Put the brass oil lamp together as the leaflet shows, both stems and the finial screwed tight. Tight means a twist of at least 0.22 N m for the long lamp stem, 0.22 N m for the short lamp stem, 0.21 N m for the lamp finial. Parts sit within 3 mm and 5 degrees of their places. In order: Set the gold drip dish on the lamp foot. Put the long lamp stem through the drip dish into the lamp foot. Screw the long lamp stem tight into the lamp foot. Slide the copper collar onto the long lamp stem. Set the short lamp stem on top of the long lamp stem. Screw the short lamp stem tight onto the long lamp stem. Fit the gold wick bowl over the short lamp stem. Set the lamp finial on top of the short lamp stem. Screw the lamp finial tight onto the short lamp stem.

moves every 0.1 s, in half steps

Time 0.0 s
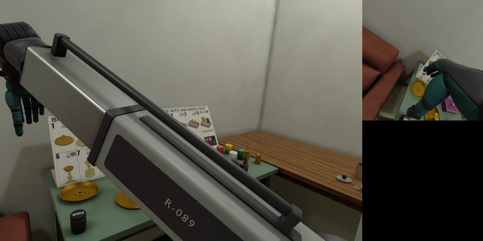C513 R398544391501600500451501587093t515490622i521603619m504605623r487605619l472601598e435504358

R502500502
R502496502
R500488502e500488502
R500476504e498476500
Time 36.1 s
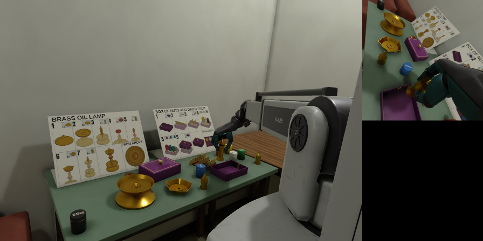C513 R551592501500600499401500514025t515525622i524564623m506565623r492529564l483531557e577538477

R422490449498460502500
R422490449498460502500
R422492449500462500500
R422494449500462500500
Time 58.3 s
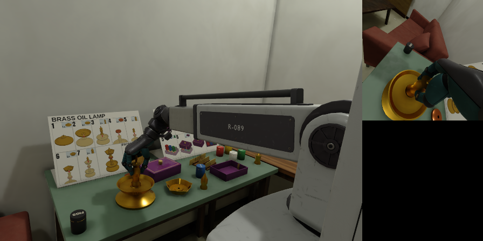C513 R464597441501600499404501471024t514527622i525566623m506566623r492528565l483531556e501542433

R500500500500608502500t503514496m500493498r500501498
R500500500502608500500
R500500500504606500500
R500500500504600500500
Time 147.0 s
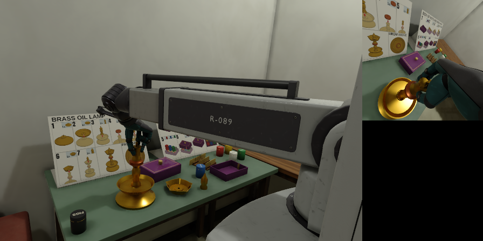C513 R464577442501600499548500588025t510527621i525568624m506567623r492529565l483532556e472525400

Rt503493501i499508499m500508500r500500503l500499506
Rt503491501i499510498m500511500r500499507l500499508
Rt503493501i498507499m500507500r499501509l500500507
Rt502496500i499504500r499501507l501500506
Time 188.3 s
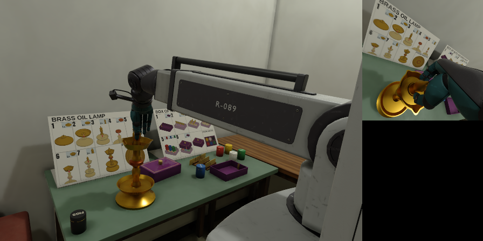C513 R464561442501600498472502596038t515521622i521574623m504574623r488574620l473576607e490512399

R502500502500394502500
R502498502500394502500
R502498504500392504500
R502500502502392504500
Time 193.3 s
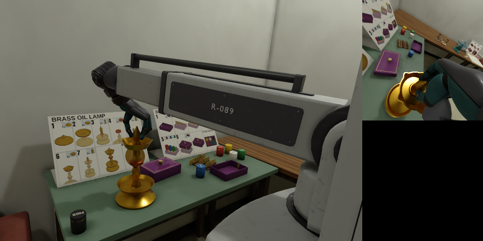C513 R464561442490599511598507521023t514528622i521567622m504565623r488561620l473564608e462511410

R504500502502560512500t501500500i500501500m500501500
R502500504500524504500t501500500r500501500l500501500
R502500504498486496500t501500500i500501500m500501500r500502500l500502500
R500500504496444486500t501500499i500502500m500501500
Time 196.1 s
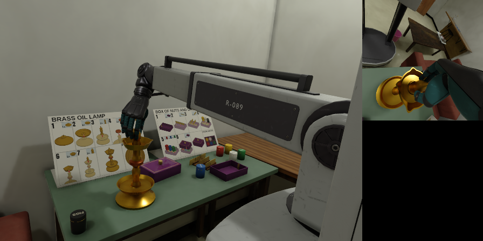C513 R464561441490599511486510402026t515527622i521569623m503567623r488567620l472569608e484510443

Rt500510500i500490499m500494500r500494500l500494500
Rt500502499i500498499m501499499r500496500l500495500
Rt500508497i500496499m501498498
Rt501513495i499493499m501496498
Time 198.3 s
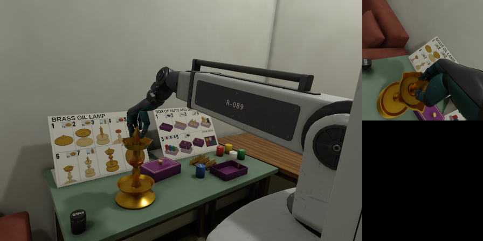C513 R464561441500600498413501550022t515529622i521567623m504565623r488559620l472562608e505513414

R500502502500600498500
R500502502500600500500
R500502504502602500500
R500502504502602498500
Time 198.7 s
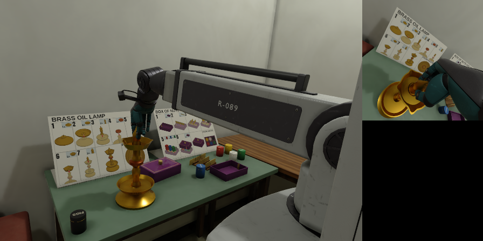C513 R464561441499600499470501595022t514529622i521567623m504565623r488559620l472562608e495513400

R500502504500602498500t503514496m501496499
R502502504500602498500
R502502506500604498500
R502502504500604498500
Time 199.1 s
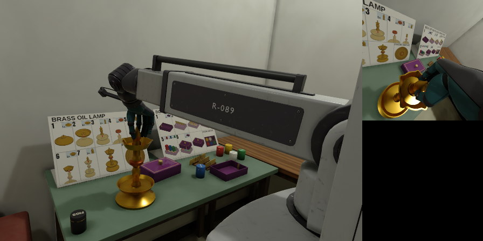C513 R464561442498600500543501590022t514528622i521566623m504564623r488559620l472562608e478512399

R502500504502602502500
R502500502506602508500
R504502502506602514500t505516495m500496499
R504502502507600516500
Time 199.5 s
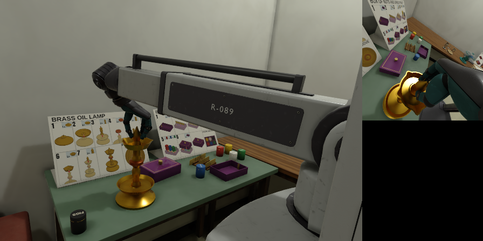C513 R464561442492599508593505537022t513528622i521566623m504565623r488559620l472562608e464512407

R504500500502584514500
R504500500500564512500t508516495i499493498m500495498
R504500500498536508500
R502500504498514502500t511516495
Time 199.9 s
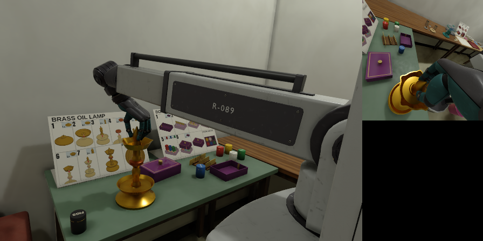C513 R464562441489598514599511500022t511528622i521566623m504565623r488559620l472562608e461511414

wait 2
Rt509512497i499493499m500496499
Rt503504500i500498500m500499500
Rt500499500i500501500m500501500
Rr500501500l500501500
Ri500501500m500501500r500502500l500502500
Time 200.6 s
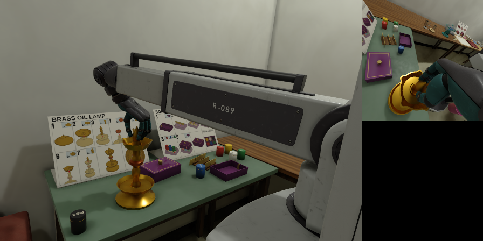C513 R464561442489598514599511499026t510526622i521567623m503567623r488559620l472562608e461511415

R502500502t501500500i500501500m500501500l500502500
Rt501498500i500503500m500503500r500504500l500504500
Rt502494500i500507500m500508500r500508500l500508500
Rt504494500i500506500m501506500r500511500l500511500
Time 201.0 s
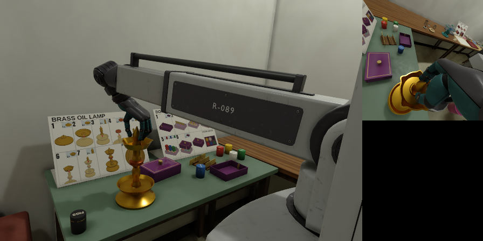C513 R464562442489598513599511499035t511522622i521572623m503572623r488566620l472569608e460511415

Rt503497500i500503500r500509500
Rt502500500r500506500
Rt501501500
R502500502500496500500t501501500
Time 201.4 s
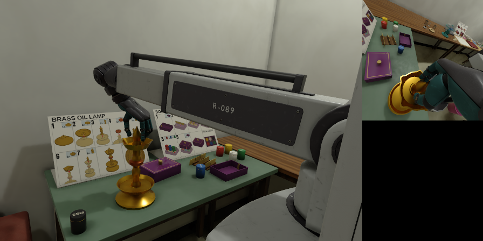C513 R464562442489599513599511500038t514521622i521574623m504574623r488574620l472575608e460511415

R500500502498476494500
R500500504498452490500
R500500504496432486500
R500498502493418484500
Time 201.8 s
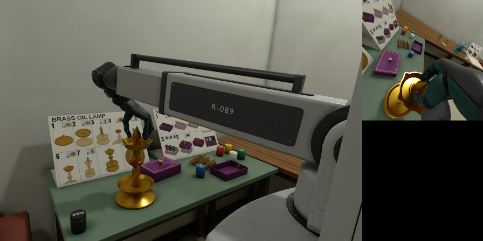C513 R464562442493600507593504537037t515521622i521574623m504574623r488574620l472575608e462512410

R498498502493412484500
R500500504494410486500
R500500504496408490500
R502500502498408496500
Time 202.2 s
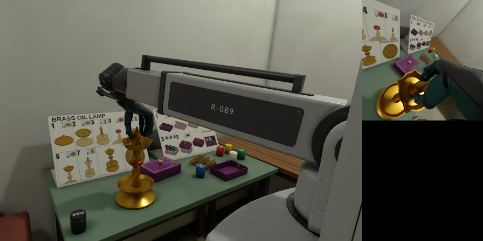C513 R464561442500600500550500587037t515521622i521574623m504574623r488574620l472575608e470512401

R502500502498410500500
R502500502500412502500t500502500i500498500m500497500r500497500l500497500
R502500502502432502500t500506500i500495500m500493500r500494500l500494500
R502498502502454502500t500509500i500492500m500490500r500491500l500491500
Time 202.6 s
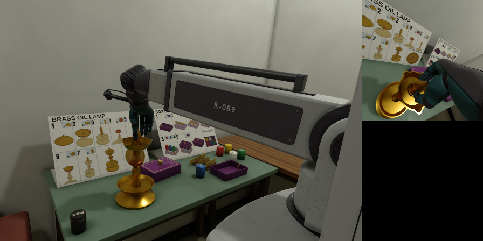C513 R464562442501600500496501600030t515525622i521571623m504569623r488570620l472571608e485513398

R500500502500476502500t500510500i500490500r500489500
R502500502t500499500i500494500m500494500r500494500l500494500
Rt501505498i499498499m500498499r500495500l500495500
Rt501515495i499493498m500496498
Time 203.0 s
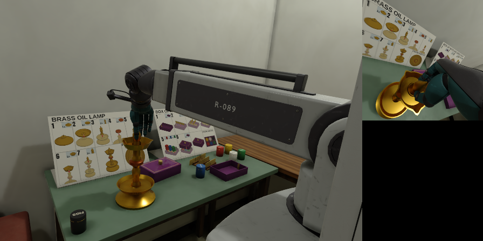C513 R464561442500600500490500599024t515526622i521566623m504564624r488561620l472563608e488513398

Rt502524491i499489497m500494497
Rt502526490i499487496m500493497
R500500504500508500500i499486496m500492497r500499500l500499500
R500500504500516500500t503524491
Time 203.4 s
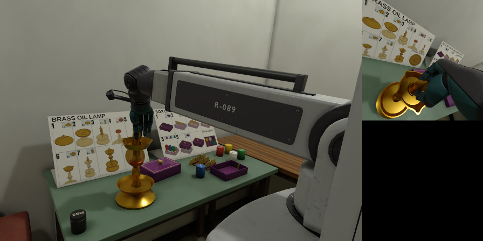C513 R464562442500600500493500600022t514528622i521566623m504564623r488560620l472562608e488513398

R502500504500520500500
R502500504500522500500
R502500504498522500500
R502500504498520500500
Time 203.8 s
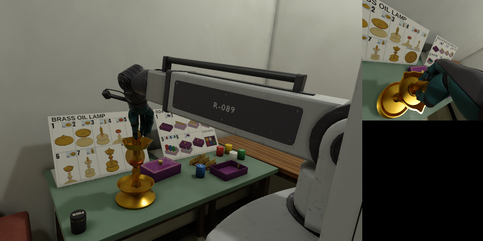C513 R464562442500600499509501600021t512528622i521565623m504564623r488559620l472561608e484513398

R502500504500520500500
R504500504500522500500
R504500504500522500500t509524491i499487497
R504500504500522500500
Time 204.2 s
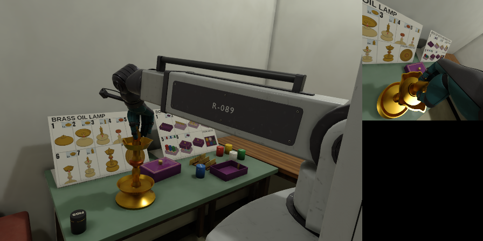C513 R464562442499600500523501597021t510528621i522565623m504564623r488559620l472561608e481513398

R504500502500522500500
R504500502500522498500
R502500504500522498500t511524491
R502500504498522500500
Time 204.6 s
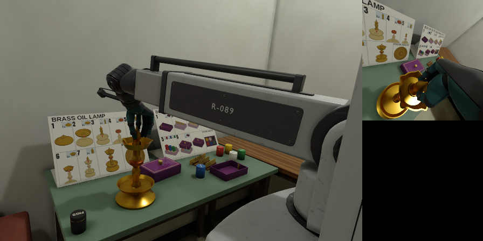C513 R464562442500600500537500593021t510528621i522565623m504564623r488559620l472561608e477513399

R504500502498522500500t513525491
R502500502500522500500
hold
R498500506500506500500i498485496m500495498
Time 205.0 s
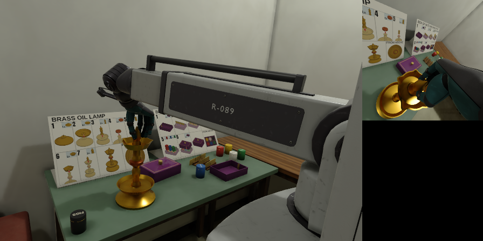C513 R464562441500600500548500588020t511529622i522566623m504562622r488559620l472561608e474513400

hold
Rt513524490
Rt511519494i499489498m501497499
Rt504506499i500496500m500499500
Rt500499500i501500500m500501500
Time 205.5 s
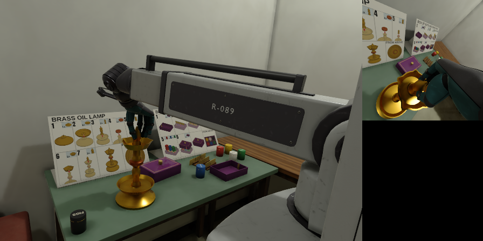C513 R464561441500600500548500588021t510528622i521566623m504562623r488559620l472561608e473513400

R498500504i500501500r500501500l500501500
Rt501500500i500502500m500501500r500502500l500502500
Rt501500500m500501500l500502500
Rt501498500i500503500m500503500r500504500l500504500
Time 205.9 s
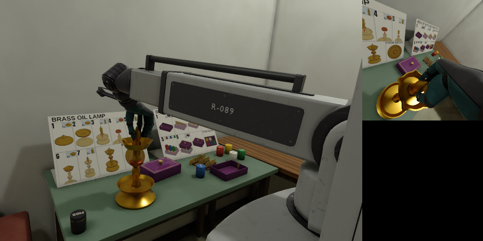C513 R464561442500600500548500587025t510526622i521568623m503564623r488561620l472563608e473513400

Rt502494500i500507500m500509500r500508500l500509500
Rt504493500i500508500m501511500r500511500l500511500
Rt504496500i500504499m501507500l501507500
Rt503500500i500500499r500506499l501504500
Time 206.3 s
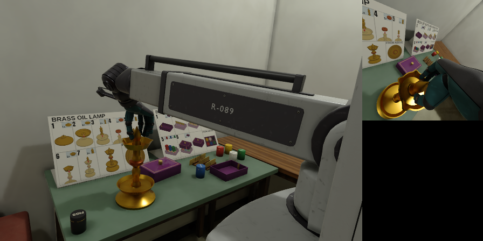C513 R464561442500600500548500587039t514520622i521575623m504574623r488572620l472574608e473512400

Rm500499500l500502500
R502500502500496500500l500502500
R502500502500476500500
R502500502500454500500
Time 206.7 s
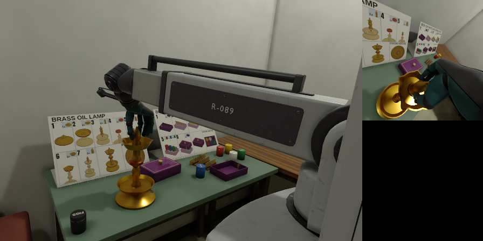C513 R464562442500600500538500593037t515521622i521573623m504573623r488574619l473576608e475513399

R502500502500442500500
R502500502500438500500t500502500m500498500r500499500l500498500
R502500504500446500500t500506500i500496500m500495500r500496500l500495500
R502498504500458502500t500509500i500493500m500492500r500492500l500491500
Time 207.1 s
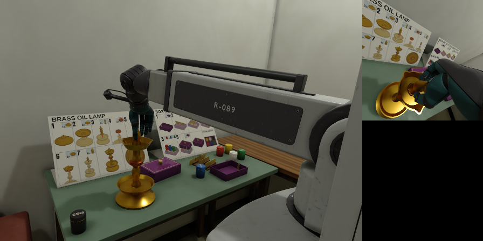C513 R464562442501600499498501600031t515525622i521571623m504570623r488572619l473572608e485513398

R500500502500478502500t500511500i500490500m500490500r500490500
Rt500499500i500490500m500495500r500490500l500494500
Ri500498500r500496500l500495500
Rt501512496i499497499m500498499r500497500
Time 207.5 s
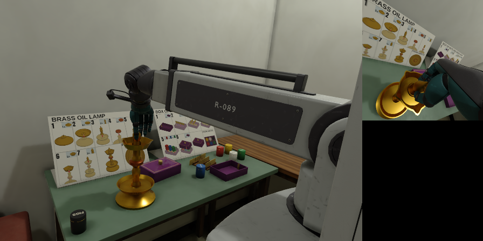C513 R464561442500600500491500600025t515525623i522566623m504564623r488562619l472564608e488513398

Rt503525492i499492498m500496498
Rt503527490i499490497m501494498
R502500504500508500500t503526490i499488497m501493497
R500500504500518500500t504527489i499485496m501492497
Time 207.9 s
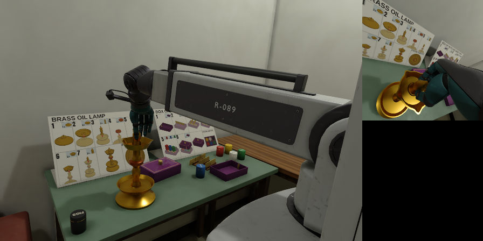C513 R464562441500600500495500600022t514529622i521567623m504564623r488561619l473563608e488513398

R500500504500522500500
R502500504500524500500
R502500506500524500500
R502500506498524500500
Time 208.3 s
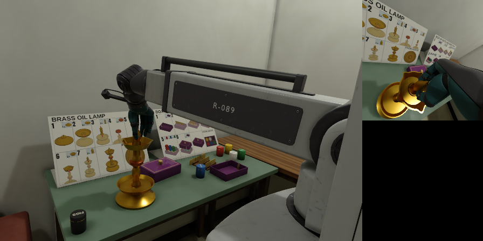C513 R464562441500600500512500599021t511529622i522566623m504565623r488561619l473563608e484513397

R502500504498524500500t509526489i499486496
R502500504500524500500
R502498504500524498500
R502498504500524498500t511527489m500491496
